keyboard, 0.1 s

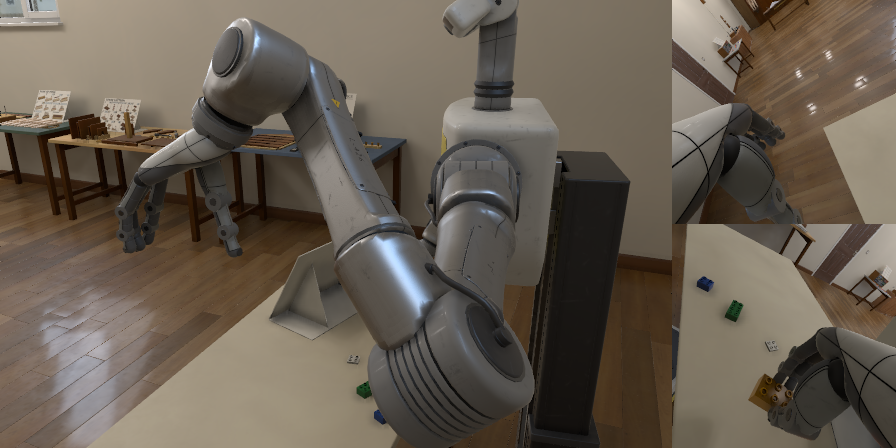R 201 781 1469, 0 100 -1, -91 0 -41, 26, tips 15 30 134, 26 71 135, 8 72 135, -11 47 60. L -182 250 632, 0 100 0, 97 0 -24, 104, tips 9 10 133, 25 -112 135, 6 -113 135, -11 -113 131. Base. Camera 917, -1 34 94, 100 2 0

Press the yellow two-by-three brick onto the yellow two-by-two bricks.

R> d3 r4 w12 e4 x15
